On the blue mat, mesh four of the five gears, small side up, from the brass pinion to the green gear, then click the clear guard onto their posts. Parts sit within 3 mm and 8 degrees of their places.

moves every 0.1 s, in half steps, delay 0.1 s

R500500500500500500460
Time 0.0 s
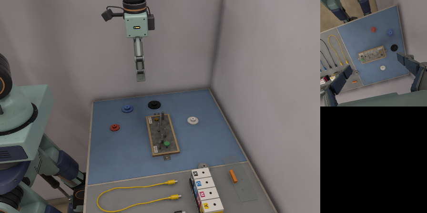C540 R483601418500600500489500599138e409493389

R504504500500504500460
R510512503500510500460
R522526505500518500460
R533538508500528500460
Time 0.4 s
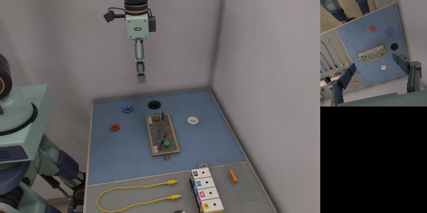C540 R484603418500600500494500600111e410494390

R539544511500534500460
R543548511500536500460
R543548511500538498463
R543548511500538498500
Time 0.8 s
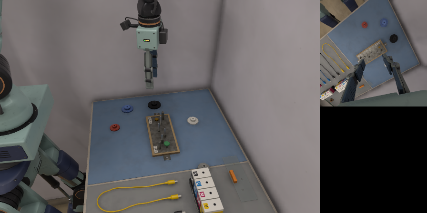C540 R493613420499600499520501598053e420498395

R541548511500538498500
R541550511500538500500
R543548511500536498500
R543548509500536498500
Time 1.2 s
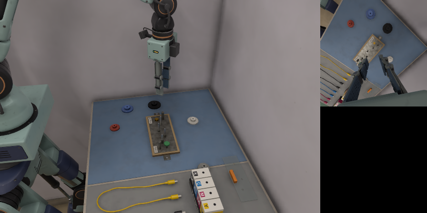C540 R502624423499600499547501588037e431504402

R541548509502538498500
R543548509500538498500
R543546511500536498500
R541548513500536498500
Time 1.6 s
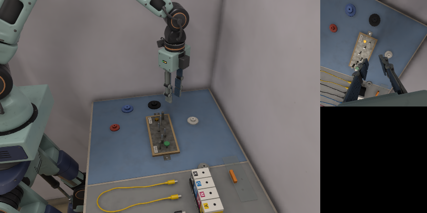C540 R513636426499600499573501569037e443515410

R541548511500538500500
R541546511500538500500
R541538511500536498500
R539532509500536498500
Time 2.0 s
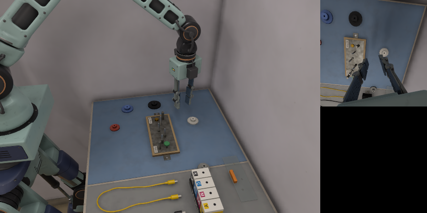C540 R522645428499600499589501545037e451525415

R537528509500536498500
R535526508500536498500
R529518508502530498500
R521512507500520498500
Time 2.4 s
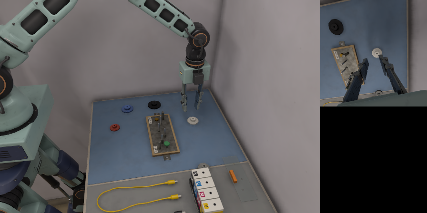C540 R530651430499600500598501520037e457534418

R512506501500510498500
hold
hold
R500500500500500500500
